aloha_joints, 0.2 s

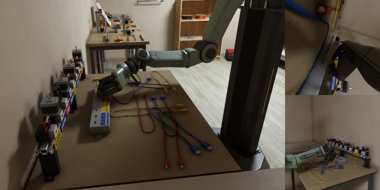R joints 3 17 79 56 -35 -132, 812 46 50, 92 -20 -34, 24 97 8, 0, tips 20 43 129, 25 69 132, 8 54 76, -14 52 67. Torso joints 599. Base. Camera 979 885 434, -37 -82 -43, -91 41 -1
[0.060, 0.302, 1.376, 0.983, -0.604, -2.299, 0.00, 0.020, 0.043, 0.129, 0.025, 0.069, 0.132, 0.008, 0.054, 0.076, -0.014, 0.052, 0.067, 0.599, 0.000, 0.000, 0.000]

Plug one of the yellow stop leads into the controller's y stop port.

[0.060, 0.300, 1.381, 0.968, -0.609, -2.287, 0.00, 0.021, 0.046, 0.127, 0.025, 0.065, 0.130, 0.008, 0.054, 0.075, -0.013, 0.051, 0.067, 0.599, 0.000, 0.000, 0.000]
